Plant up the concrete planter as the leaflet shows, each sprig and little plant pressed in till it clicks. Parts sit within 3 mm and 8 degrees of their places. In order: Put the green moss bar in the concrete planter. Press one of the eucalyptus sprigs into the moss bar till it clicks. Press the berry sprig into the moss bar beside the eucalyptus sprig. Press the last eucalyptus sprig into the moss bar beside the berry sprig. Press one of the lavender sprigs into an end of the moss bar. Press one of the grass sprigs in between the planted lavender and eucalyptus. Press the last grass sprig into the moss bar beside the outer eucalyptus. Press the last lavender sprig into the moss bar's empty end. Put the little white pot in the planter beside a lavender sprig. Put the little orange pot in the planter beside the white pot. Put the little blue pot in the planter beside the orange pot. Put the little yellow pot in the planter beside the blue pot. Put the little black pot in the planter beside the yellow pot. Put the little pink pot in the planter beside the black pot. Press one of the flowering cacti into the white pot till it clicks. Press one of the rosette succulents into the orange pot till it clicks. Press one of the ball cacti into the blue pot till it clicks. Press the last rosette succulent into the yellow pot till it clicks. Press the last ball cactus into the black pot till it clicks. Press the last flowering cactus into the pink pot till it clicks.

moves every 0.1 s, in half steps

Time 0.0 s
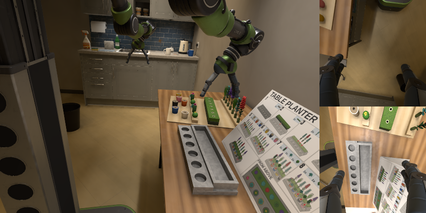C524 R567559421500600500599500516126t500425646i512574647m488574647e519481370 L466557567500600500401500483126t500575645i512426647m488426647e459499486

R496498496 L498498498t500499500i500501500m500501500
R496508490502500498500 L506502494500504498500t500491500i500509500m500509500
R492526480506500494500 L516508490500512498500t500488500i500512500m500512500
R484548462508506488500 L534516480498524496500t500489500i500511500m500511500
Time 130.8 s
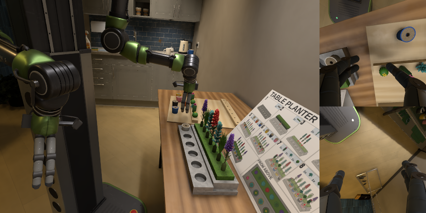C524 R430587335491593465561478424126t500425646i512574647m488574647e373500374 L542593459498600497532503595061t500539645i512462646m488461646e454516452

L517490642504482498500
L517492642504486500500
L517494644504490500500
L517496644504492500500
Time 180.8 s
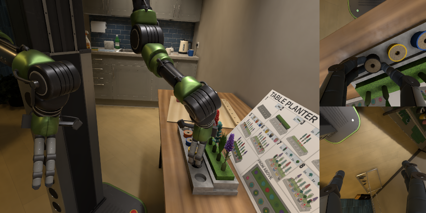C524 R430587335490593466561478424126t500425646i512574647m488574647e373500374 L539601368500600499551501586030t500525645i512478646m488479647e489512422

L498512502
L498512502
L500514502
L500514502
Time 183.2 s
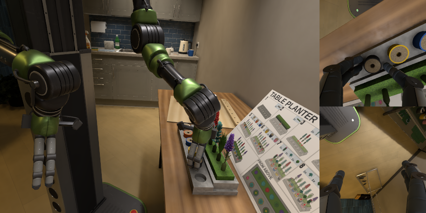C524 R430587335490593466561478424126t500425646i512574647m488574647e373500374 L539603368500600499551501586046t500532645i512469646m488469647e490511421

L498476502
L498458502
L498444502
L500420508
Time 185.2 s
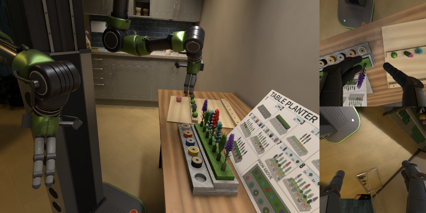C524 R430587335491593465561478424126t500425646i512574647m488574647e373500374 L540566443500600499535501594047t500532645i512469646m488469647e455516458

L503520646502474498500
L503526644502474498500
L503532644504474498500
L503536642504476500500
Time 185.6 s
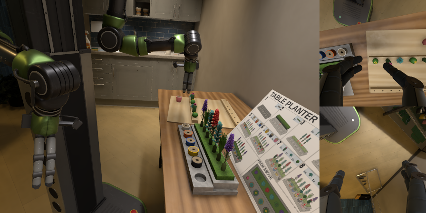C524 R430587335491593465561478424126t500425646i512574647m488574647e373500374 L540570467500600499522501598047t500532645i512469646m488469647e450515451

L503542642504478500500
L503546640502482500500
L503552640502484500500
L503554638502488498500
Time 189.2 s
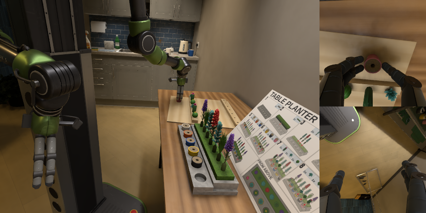C524 R430587335490593465561478424126t500425646i512574647m488574647e373500374 L541605531500600500510500600039t500529645i512472646m488473646e481517459

Lt500496500i500504500m500505500
Lt500496500i500504500m500505500
Lt500496500i500504500m500505500
Lt500501500i500504500m500499500
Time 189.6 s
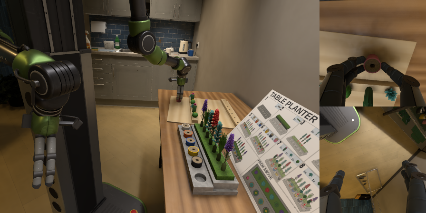C524 R430587335490593465561478424126t500425646i512574647m488574647e373500374 L541605531500600500510500600033t500526645i512476646m488477647e481517459

Lt500499500i500499501m500501500
Lt500494498i500503499m500506498
Lt500487496i500507498m500510497
Lt500489497
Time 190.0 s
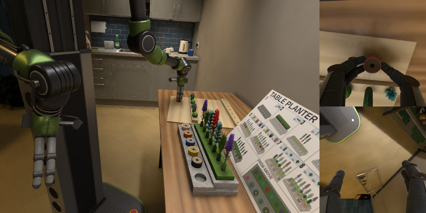C524 R430587335490593465561478424126t500425646i512574647m488574647e373500374 L541605531500600500510500600030t500524645i512476646m488477646e481517459

L500498500i500507498
L500488500i500508498
L500476500
L498462500
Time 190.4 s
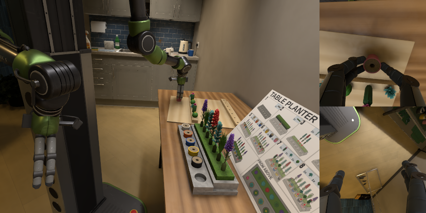C524 R430587335490593465561478424126t500425646i512574647m488574647e373500374 L542604531500600500510500600030t500524645i512476646m488477646e481517459

L498454498
L498462498
hold
hold
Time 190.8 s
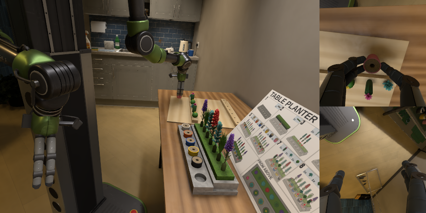C524 R430587335490593465561478424126t500425646i512574647m488574647e373500374 L541598531500600500510500600030t500524645i512476646m488477646e479517457

hold
L500498500
hold
L500488496
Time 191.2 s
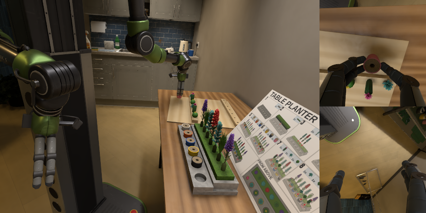C524 R430587335490593465561478424126t500425646i512574647m488574647e373500374 L541597531500600500510500600030t500524645i512476646m488477646e479517457

L500468488
L498446466
L498428436500498500500
L498422408
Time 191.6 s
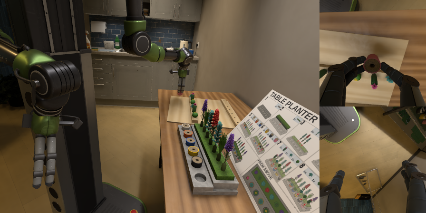C524 R430587335490593465561478424126t500425646i512574647m488574647e373500374 L542591527500600500510500600030t500524645i512477646m488477646e476518454

L498424388t500489497i500509497m500510497
L496430376498500500500t500487496i500510497m500511497
L497438370498502500500t500486496i500511497m500512497
L497444368498506500500
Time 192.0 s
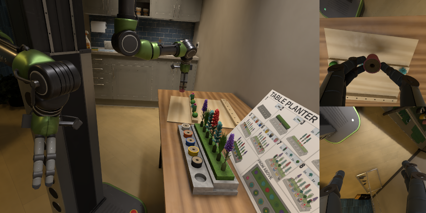C524 R430587335490593465561478424126t500425646i512574647m488574647e373500374 L541578505500600501510499600030t500524645i512477646m488478646e466518447

L497448366496508502500
L495452366496512502500t500487496
L495454364496514502500
L495458362498516500500
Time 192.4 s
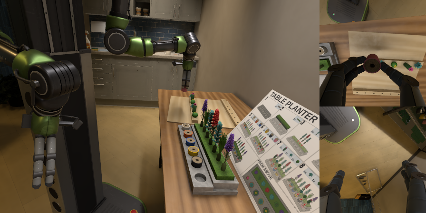C524 R430587335490593465561478424126t500425646i512574647m488574647e373500374 L541570483499600500516500599029t500524645i512477646m488478647e456516446

L497460360498520500500
L497464360498522500500
L497468360496524502500
L497472358496526502500
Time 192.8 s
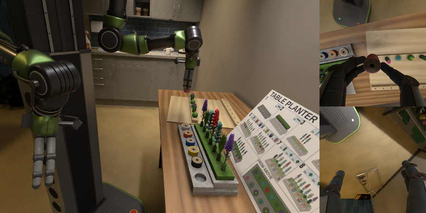C524 R430587335490593465561478424126t500425646i512574647m488574647e373500374 L541565464499600500526500596029t500524645i512477646m488478647e451515452

L497476358496528502500
L497480356498528500500
L497484356498528500500
L497488354498526500500
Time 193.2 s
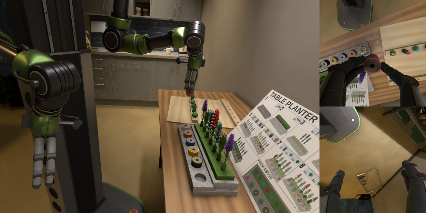C524 R430587335490593465561478424126t500425646i512574647m488574647e373500374 L541561441499600500541500591029t500524645i512477646m488478647e455516457

L499492354498526500500
L499496354498524500500
L501500354496520500500
L503506354496518500500
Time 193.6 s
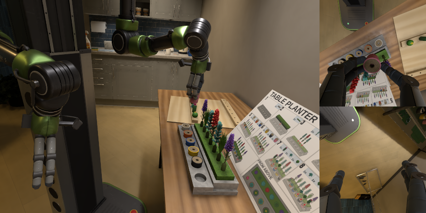C524 R430587335490593465561478424126t500425646i512574647m488574647e373500374 L541560415500600500554501584029t500524645i512477646m488478647e465517456

L505510354496516498500
L505512354496514498500
L503514354494510498500
L501518356
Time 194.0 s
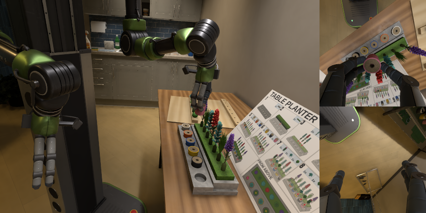C524 R430587335490593465561478424126t500425646i512574647m488574647e373500374 L542562394501600498559501581029t500524645i512477646m488478647e476518446

L499524356
L495532360
L493540364498496502500
L490556374500492502500
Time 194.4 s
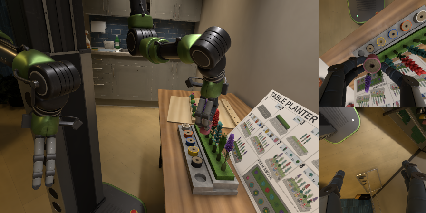C524 R430587335490593465561478424126t500425646i512574647m488574647e373500374 L542567371501600497560502580029t500524645i512477646m488478647e484515431

L488574388502490504500
L488594412502490504500
L492610444
L494610472500496500500
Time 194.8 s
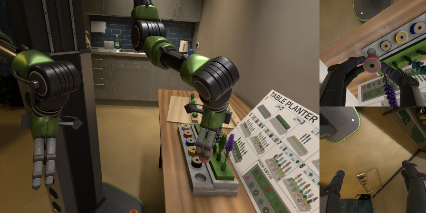C524 R430587335490593466561478424126t500425646i512574647m488574647e373500374 L540584354498600499555501583029t500524645i512477646m488478647e491509415

L496594492
L496564500
L498534502
hold
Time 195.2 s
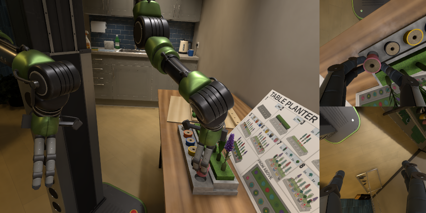C524 R430587335490593466561478424126t500425646i512574647m488574647e373500374 L540594353499600499555501584029t500524645i512477646m488478647e493506410

hold
hold
hold
Li500512496
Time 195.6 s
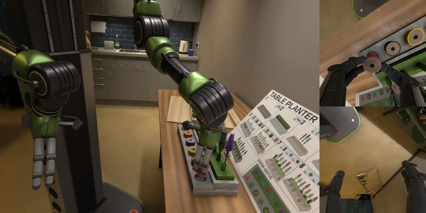C524 R430587335490593466561478424126t500425646i512574647m488574647e373500374 L540595353499600499555501584029t500524645i512477646m488478647e493506410

hold
L498498504
hold
L498498504
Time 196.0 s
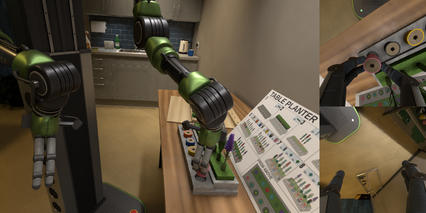C524 R430587335490593466561478424126t500425646i512574647m488574647e373500374 L540595354499600499555501584029t500524645i512477646m488478647e493506410

hold
hold
hold
L498502502
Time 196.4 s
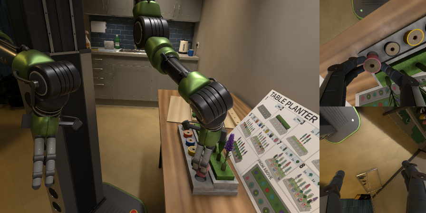C524 R430587335490593466561478424126t500425646i512574647m488574647e373500374 L540595354499600499555501584029t500524645i512477646m488478647e493506410

L498506502
L498510502498500500500
L498510502
L498510504498500498500
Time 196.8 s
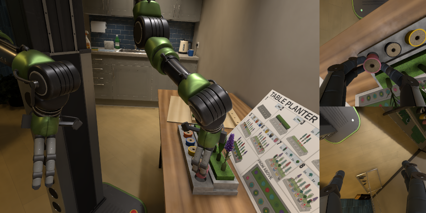C524 R430587335490593466561478424126t500425646i512574647m488574647e373500374 L540596354499600498555502584029t500524645i512477646m488478647e493506410

L498510504498500498500
L498512504
L500512502
L500512500
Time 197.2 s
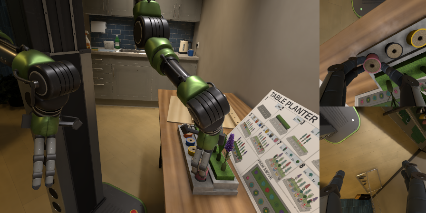C524 R430587335490593466561478424126t500425646i512574647m488574647e373500374 L540598354500600498555502584029t500524645i512477646m488478647e493506410

L500512502
L498514502
L498514502
L498512502
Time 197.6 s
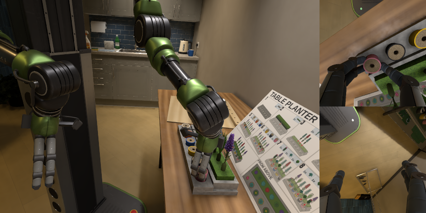C524 R430587335490593466561478424126t500425646i512574647m488574647e373500374 L540601354500600498555502584029t500524645i512477646m488478647e494505408

L500512502
L500512502
L500512502
L498514502
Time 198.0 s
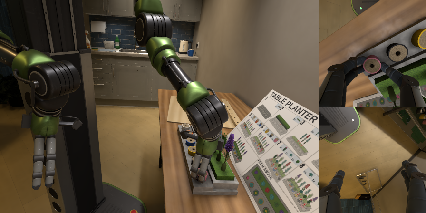C524 R430587335490593466561478424126t500425646i512574647m488574647e373500374 L540603354500600498555502584029t500524645i512477646m488478647e495504407

L498514502
L498498502
hold
hold
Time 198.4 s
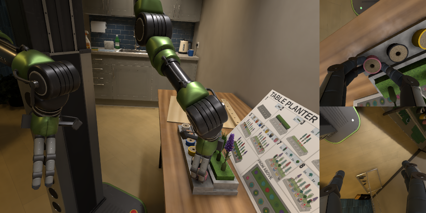C524 R430587335491593465561478424126t500425646i512574647m488574647e373500374 L540603354500600498555502584029t500524645i512477645m488478646e495504406

hold
hold
hold
Lt500492498i500507498m500507498
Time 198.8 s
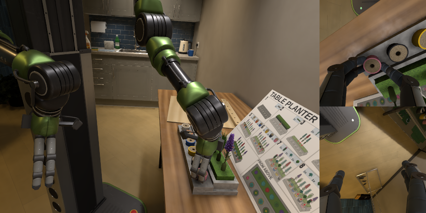C524 R430587335490593466561478424126t500425646i512574647m488574647e373500374 L540603354500600498555502584029t500524645i512477645m488478646e495504407

Lt500498500i500502500m500502500
L500498502t500501500i500499500m500499500
Lt500502500i500498500m500498500
Lt500503500i500497500m500497500
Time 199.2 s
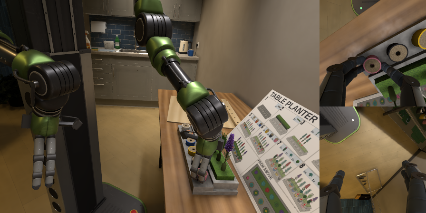C524 R430587335490593466561478424126t500425646i512574647m488574647e373500374 L540603354500600498555502584034t500526645i512475646m488476647e495504407

Lt500505500i500495500m500493500
L498498502i500494500
Li500497500
hold
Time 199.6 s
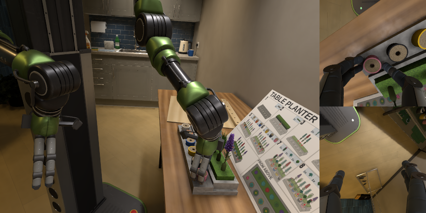C524 R430587335490593466561478424126t500425646i512574647m488574647e373500374 L540603354500600498555502584043t500531645i512470646m488470647e495504407

Li500500501
hold
L500498502t500501500
L500494502
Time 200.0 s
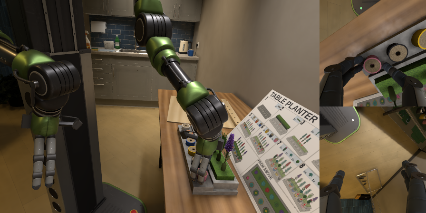C524 R430587335490593466561478424126t500425646i512574647m488574647e373500374 L540603354500600498555502584045t500531645i512470647m488469647e495504407

L500482502
L498470508
L496462522
L494456544500498500500
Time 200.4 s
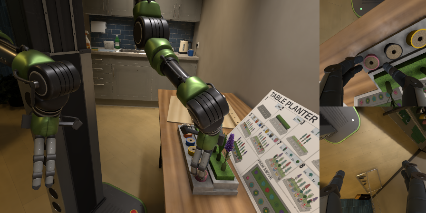C524 R430587335490593466561478424126t500425646i512574647m488574647e373500374 L540598355500600498555502584045t500532645i512470647m488469647e493506410

L492454578500496500500
L490454606502494500500
L488456626502492500500
L487458636502490500500
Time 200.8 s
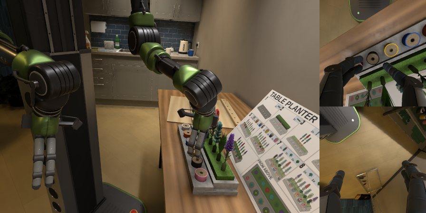C524 R430587335490593466561478424126t500425646i512574647m488574647e373500374 L538591371500600498552502585045t500532645i512470647m488469647e486514426

L487462640502486500500
L487464642502484500500
L487466640502482500500
L489468642502480500500
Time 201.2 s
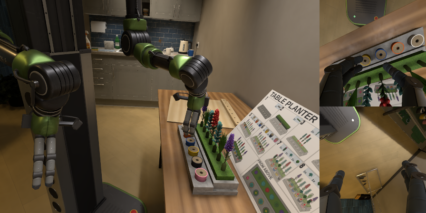C524 R430587335490593466561478424126t500425646i512574647m488574647e373500374 L536586391500600498545501589045t500532645i512470647m488469647e477518444

L491470642502476500500
L493472642502472500500
L495474642502466500500
L499478642502462500500
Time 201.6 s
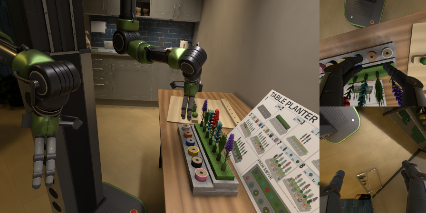C524 R430587335490593465561478424126t500425646i512574647m488574647e373500374 L535581414500600498531502595045t500532645i512470647m488469647e466518456

L503482642504458500500
L507486640504456500500
L513490638504454500500
L517494638502452500500
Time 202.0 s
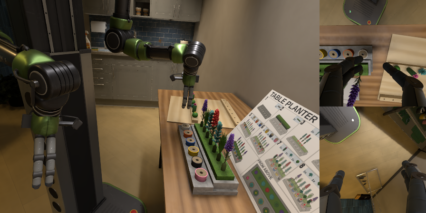C524 R430587335491593465561478424126t500425646i512574647m488574647e373500374 L536578437500600499508501600045t500532645i512470647m488469647e457516457

L521498638502452500500
L525502640502452500500
L531506640502454500500
L535508640502458500500i500499500
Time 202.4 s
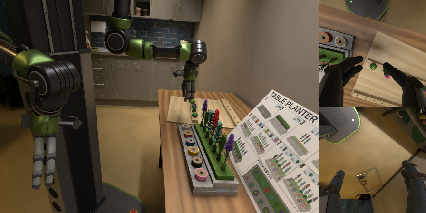C524 R430587335491593465561478424126t500425646i512574647m488574647e373500374 L540578462499600498478501598045t500532645i512470647m488469647e458517452

L539512640504462500500
L543514638504466498500
L547518638504470498500
L549520636502474500500
